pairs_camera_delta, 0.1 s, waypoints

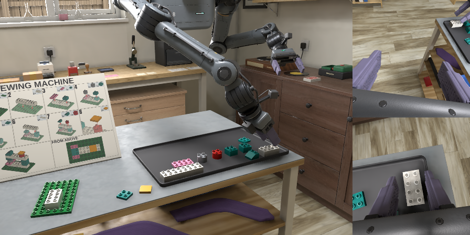R 308 68 1058, 58 65 50, 43 28 -86, 44. L 497 -205 1401, 11 76 -64, -99 10 -6, 94. Base. Camera 471, -3 -95 -32

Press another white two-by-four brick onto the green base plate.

R: position x=+2 y=+1 z=+1 rotation rx=-0.1 ry=+0.6 rz=+0.2 | L: position x=+0 y=+0 z=+0 | base forward=+0 left=+0 turn_left=+0.0
